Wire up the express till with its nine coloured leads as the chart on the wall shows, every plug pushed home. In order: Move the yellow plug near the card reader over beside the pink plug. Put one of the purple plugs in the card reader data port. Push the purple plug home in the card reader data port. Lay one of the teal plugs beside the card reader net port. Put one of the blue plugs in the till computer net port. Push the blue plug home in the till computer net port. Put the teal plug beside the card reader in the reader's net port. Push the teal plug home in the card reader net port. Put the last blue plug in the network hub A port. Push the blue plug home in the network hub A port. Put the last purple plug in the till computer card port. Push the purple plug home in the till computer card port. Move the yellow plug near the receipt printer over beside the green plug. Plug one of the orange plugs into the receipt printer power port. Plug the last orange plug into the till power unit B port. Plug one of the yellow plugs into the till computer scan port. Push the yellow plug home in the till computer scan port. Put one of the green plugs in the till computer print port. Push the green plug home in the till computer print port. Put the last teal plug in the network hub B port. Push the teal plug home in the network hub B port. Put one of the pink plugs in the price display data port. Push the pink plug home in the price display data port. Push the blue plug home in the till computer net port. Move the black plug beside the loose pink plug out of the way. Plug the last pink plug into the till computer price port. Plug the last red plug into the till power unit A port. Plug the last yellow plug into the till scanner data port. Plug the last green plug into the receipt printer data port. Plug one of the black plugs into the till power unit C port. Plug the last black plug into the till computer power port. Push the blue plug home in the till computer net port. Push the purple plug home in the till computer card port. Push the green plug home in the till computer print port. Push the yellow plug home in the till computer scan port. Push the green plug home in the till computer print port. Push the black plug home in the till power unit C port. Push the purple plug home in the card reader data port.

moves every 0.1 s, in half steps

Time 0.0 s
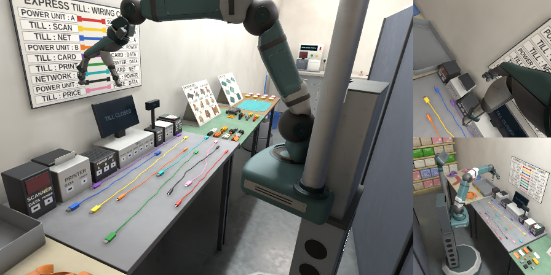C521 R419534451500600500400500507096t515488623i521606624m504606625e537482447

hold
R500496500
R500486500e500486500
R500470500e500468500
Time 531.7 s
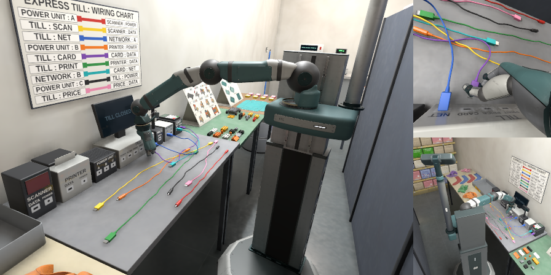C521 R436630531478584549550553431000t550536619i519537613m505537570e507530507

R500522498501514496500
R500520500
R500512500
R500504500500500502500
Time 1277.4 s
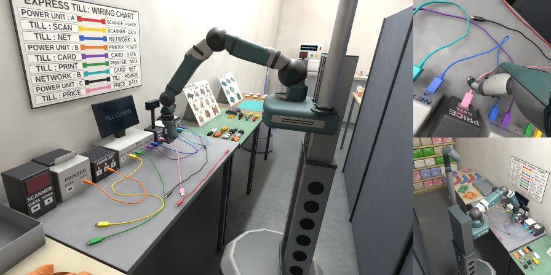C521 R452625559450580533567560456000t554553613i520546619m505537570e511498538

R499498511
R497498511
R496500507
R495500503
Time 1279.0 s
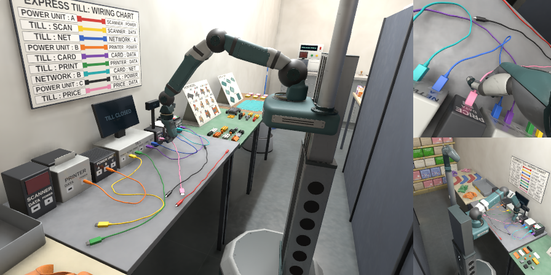C521 R451625561451580533567559455000t554553613i519544618m505537570e511499539

Ri501492497
Ri500493499
R490498502i501494500
Ri501495500
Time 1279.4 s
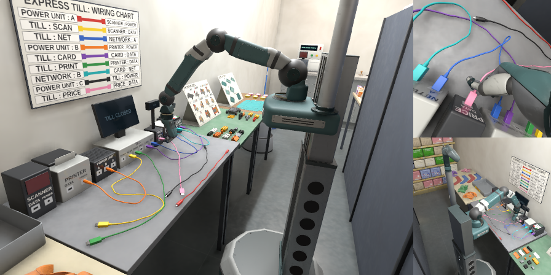C521 R451625561451580533567560455000t554553613i518545620m505537570e511499539

R490502502
R490502502i501495497
Ri502497496
Ri502502498
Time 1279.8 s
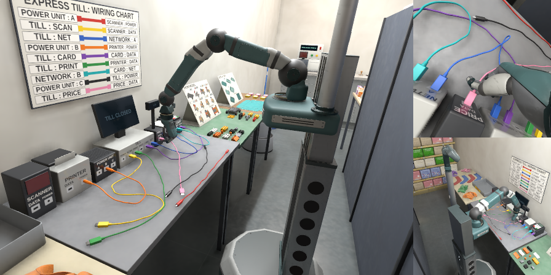C521 R451625561451580533567560455000t554553613i520544620m505537570e511499539

Ri503503498
Ri501501498
Ri499499498
Ri497495500
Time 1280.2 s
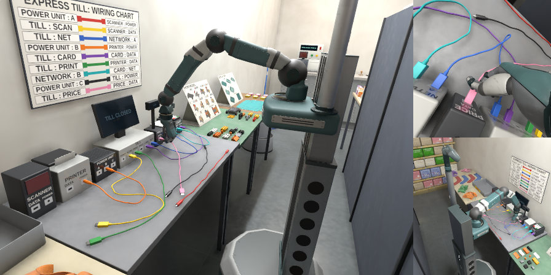C521 R450625561450580533567560456000t554553613i522548618m505537570e511499539

Ri497491499
R499496496i499487497
R496490493i500487497
R496478493i501489496
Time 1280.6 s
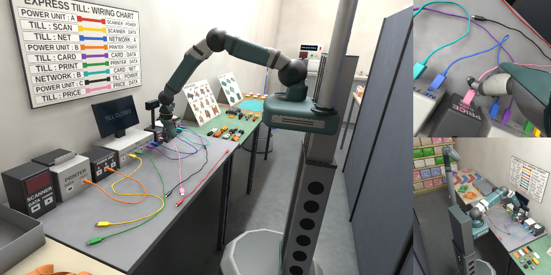C521 R450624560450580533567560456000t554553613i519538618m505537570e511498539

R500466492i501494497
R501468487i500505501
R495476481i501509503
R490488469i501509503
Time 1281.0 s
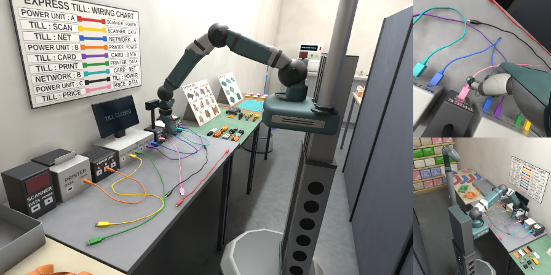C521 R450618557450580533567560456000t554553613i520539618m505537570e513494537

R488492460
R484494452i500503501
R481496449
R484500454
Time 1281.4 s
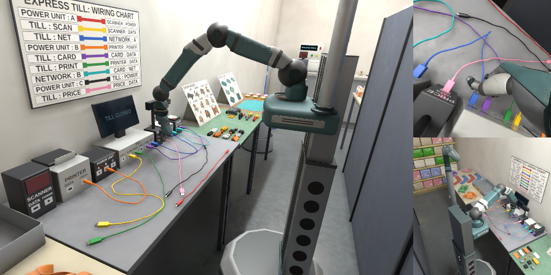C521 R446617546450580533567560456000t554553613i520545620m505537570e512494531

R489504464
R493512479
R496516491
R499512496
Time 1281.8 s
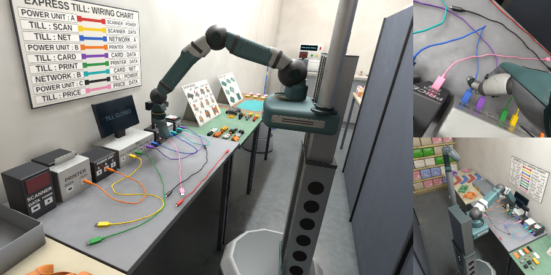C521 R444619542450580533567560456000t554553613i520545620m505537570e510496528

hold
hold
hold
R500512502
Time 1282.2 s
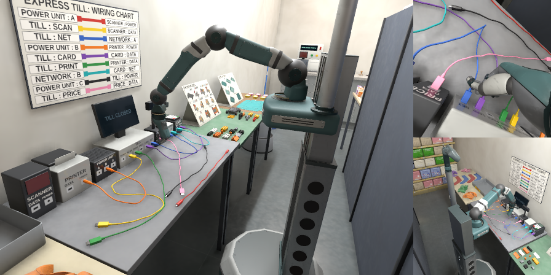C521 R444620542450580533567560456000t554553613i520545620m505537570e510496528

R500522502
R499526504
R497522505
R496514507
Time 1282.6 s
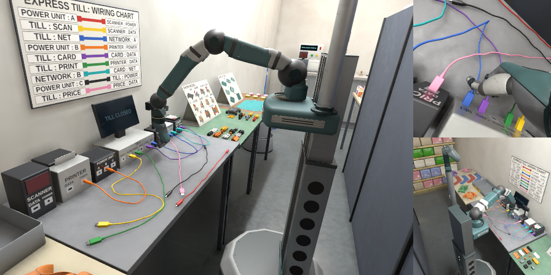C521 R444625543450580533567560456000t554553613i520545620m505537570e509500528

R494508508
R493502506
R494500501
R492500502i500499499
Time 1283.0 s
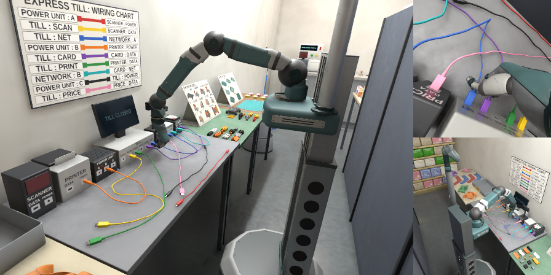C521 R443625543450580533567560456000t554553613i520547620m505537570e509502529

R490500502i500498499
R489500505i500496498
Ri500494497
Ri499491496
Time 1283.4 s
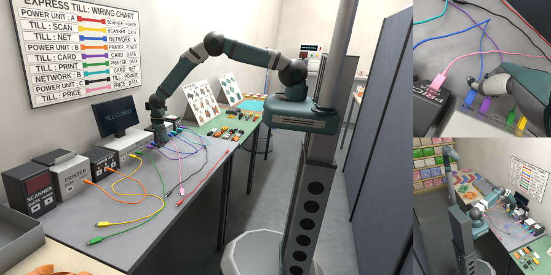C521 R443625543451580533567560456000t554553613i521548621m505537570e508502529

Ri499489495
Ri498487493
R488500503i500486492
Ri501487492
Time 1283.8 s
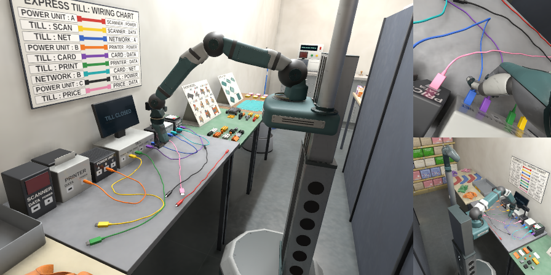C521 R442625543451580533567560456000t554553613i520545619m505537570e508503529

Ri499488492
Ri498489493
R500496502i498491493
R507494496i498492494
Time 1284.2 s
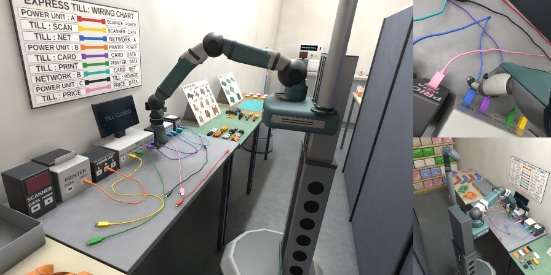C521 R442626543450580533567560456000t554553613i522543619m505537570e508503529

R511482493i498494495
R513466493i498496496
R516458490i500504502
R520456489i500507505
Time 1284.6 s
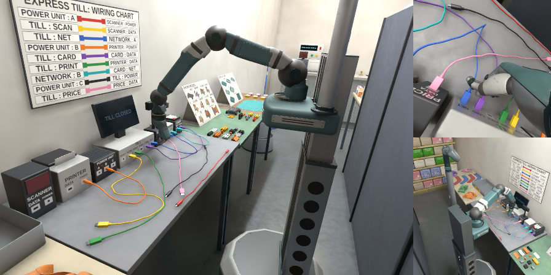C521 R445619541450580533566560456000t554553613i520540616m505537570e510497528

R532446488i500506505
R540440488
R536448489i501502501
R525462492
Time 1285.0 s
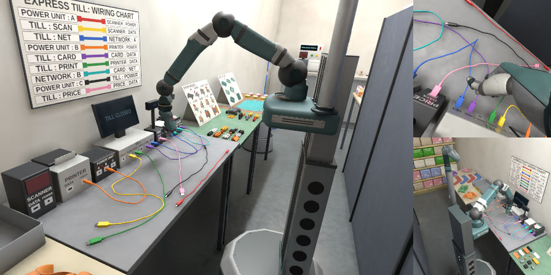C521 R452607538450580533566560456000t554553613i520545619m505537570e516484526

R512480497
R504494499
hold
hold
R519494503500508502500t494488505i499514503m501507504
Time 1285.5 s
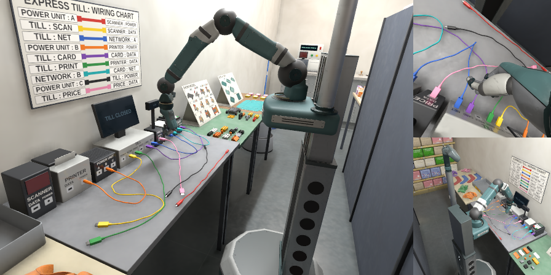C521 R453606538450580533567560456000t554553613i521545619m505537570e518481525

R543486508500520502500t481476505i496529494
R565476515499536504500t468468497i495531487
R579470517500550506500t468472490i496520487
R575468520498566507500i499504493
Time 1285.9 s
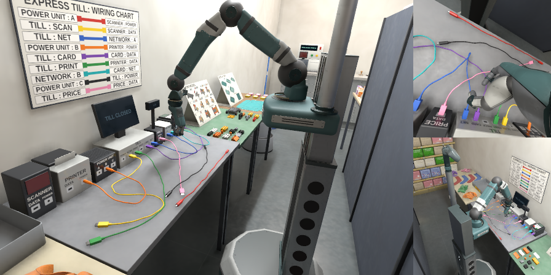C521 R464602540455579543555562444014t531529616i517572612m506543574e524472526

R565470523498580509500t491497493i500493498
R560472524496586509500t498506498i501489500
R558472525494586510500t501511499i501495500
R556470527494588510500t501507500i500498500
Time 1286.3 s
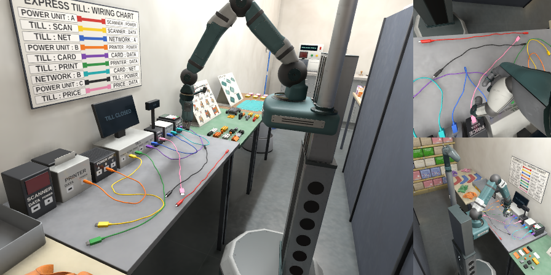C521 R481595547485578561503562422016t517524607i517567608m506543574e533463529

R557470529492588510500t500505498i501493497m500500499
R557470531492588510500t500499500i500498500m499500500
R557470531490588511500t500500499
R560470532491588513500t500502499i500497499
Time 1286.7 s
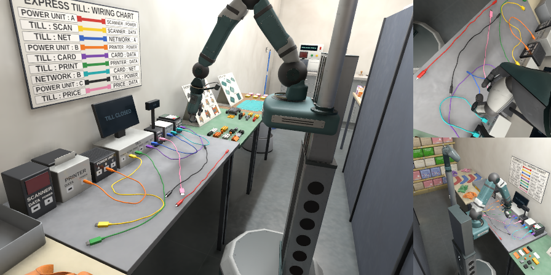C521 R494589552518582555449555434012t517527606i518564607m506543574e544455532

R560470532489588513500t501513495i502487494m500500497
R560468534489588513500t500501500i500501500m501500500
R563468536489586513500t500498502
R565470535489582513500m500500502
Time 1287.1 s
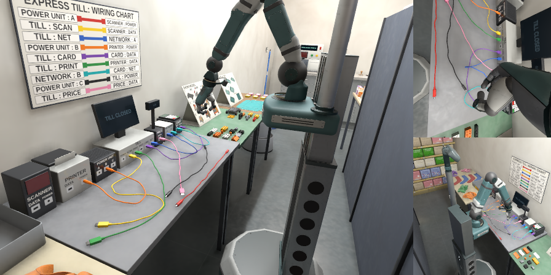C521 R508582558537588529413544477006t518532605i518562606m506543573e557449534

R565472535491578515500
R564472533491572515500
R562474532493566512500
R552480528494554510500
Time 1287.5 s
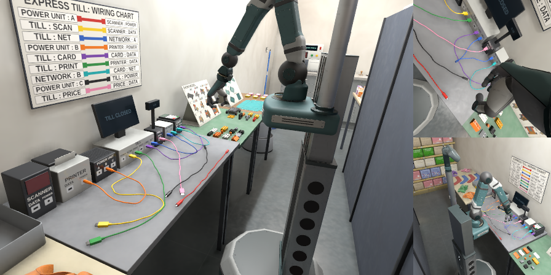C521 R522576563536593503409535524010t517529607i518565607m506543574e571444532

R538486521496540507500
R522492513497520503500
R508496508500506500500
hold
